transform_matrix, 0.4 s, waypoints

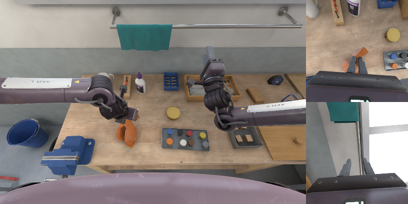R 602 -220 383, 99 0 17, -17 0 99, 36. L 438 113 159, 35 -9 -93, -25 -97 0, 8. Base. Head 0 56. Camera 127 0 739, 56 0 -83, 0 -100 0
right matrix: 0.000 -0.172 0.985 0.602 1.000 -0.002 -0.001 -0.220 0.002 0.985 0.172 0.383; gripper: 0.036
left matrix: 0.901 -0.251 0.355 0.438 -0.234 -0.968 -0.090 0.113 0.366 -0.002 -0.931 0.159; gripper: 0.008
base: 0.000 0.000 0.000
head: -0.001 0.978

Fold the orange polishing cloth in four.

right matrix: 0.000 -0.172 0.985 0.602 1.000 -0.003 -0.001 -0.220 0.003 0.985 0.172 0.383
left matrix: 0.918 -0.273 0.287 0.475 -0.261 -0.962 -0.081 0.107 0.298 0.000 -0.954 0.125; gripper: 0.006
